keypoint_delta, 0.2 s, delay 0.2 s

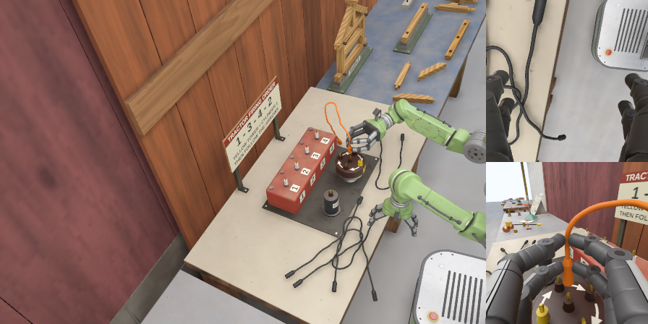R 204 1237 1185, -83 1 -55, -55 0 83, 2, tips 19 -9 147, 18 9 147, -18 12 146, -18 -11 146. L 299 1359 900, -5 99 11, 94 8 -34, 126, tips 18 74 147, 18 -74 147, -18 -74 147, -18 74 147. Base. Camera 1423, -12 73 68, 99 16 0

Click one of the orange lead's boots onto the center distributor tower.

R499512501498499503503499495t500529482i500458470m500463476r500537476 L500500500 B500500500
